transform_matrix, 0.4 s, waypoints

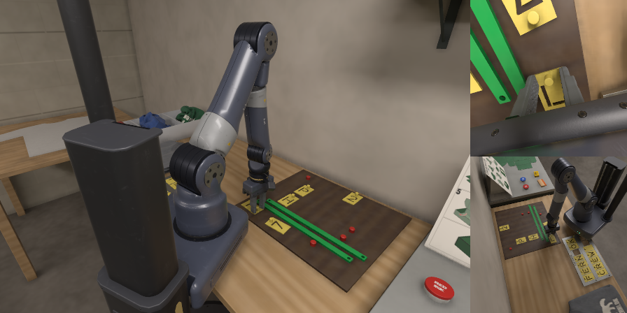R 313 -71 27, -3 -1 -100, -91 42 2, 32. Base. Camera -420 -342 625, 80 40 -45, 44 -90 -1
matrix: -0.415 -0.909 -0.027 0.313 -0.910 0.415 -0.010 -0.071 0.021 0.020 -1.000 0.027; gripper: 0.032
base: 0.000 0.000 0.000

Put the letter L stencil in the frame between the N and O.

matrix: -0.415 -0.909 -0.027 0.312 -0.910 0.415 -0.010 -0.071 0.021 0.021 -1.000 0.027; gripper: 0.009
